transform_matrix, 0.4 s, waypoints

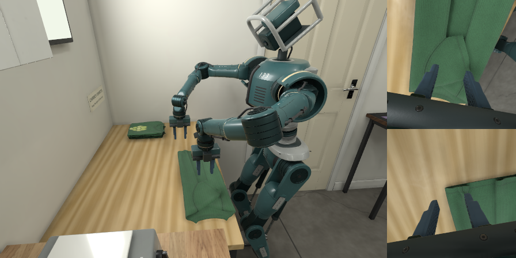R 476 -137 904, 1 -1 -100, -100 -5 -1, 44. L 377 190 907, 0 0 -100, -100 -8 0, 44. Base. Camera 469 904 1458, -6 -90 -44, -100 7 -2
right matrix: 0.051 -0.999 0.008 0.476 -0.999 -0.051 -0.012 -0.137 0.012 -0.008 -1.000 0.904; gripper: 0.044
left matrix: 0.079 -0.997 0.003 0.377 -0.997 -0.079 -0.001 0.190 0.001 -0.003 -1.000 0.907; gripper: 0.044
base: 0.000 0.000 0.000

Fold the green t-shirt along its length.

right matrix: 0.484 -0.873 0.052 0.427 -0.873 -0.486 -0.033 -0.134 0.054 -0.030 -0.998 0.900; gripper: 0.041
left matrix: 0.502 -0.863 -0.053 0.416 -0.864 -0.504 0.018 0.102 -0.042 0.037 -0.998 0.907; gripper: 0.041
